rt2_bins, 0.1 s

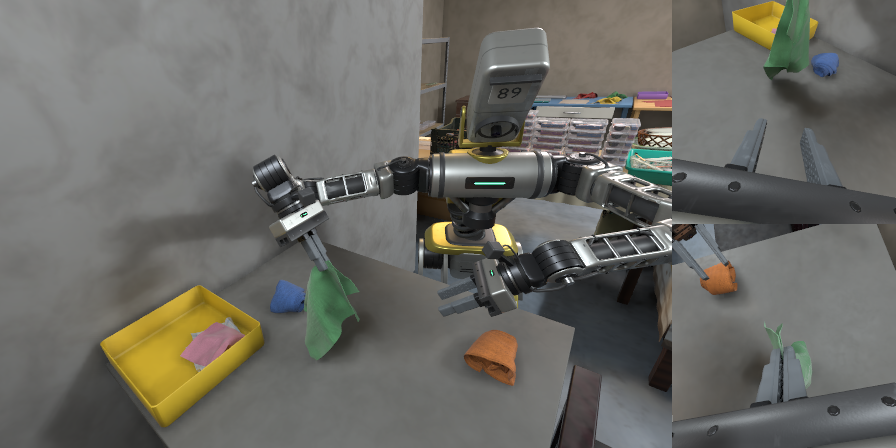R 450 -366 263, 23 48 -85, 90 -43 0, 2. L 437 -122 178, -1 -85 -53, -100 1 0, 40. Base. Camera 982 -187 637, -86 -23 -45, -22 97 -8

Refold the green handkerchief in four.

0 125 130 132 128 128 128 247 128 126 131 128 128 122 162 128 128 128
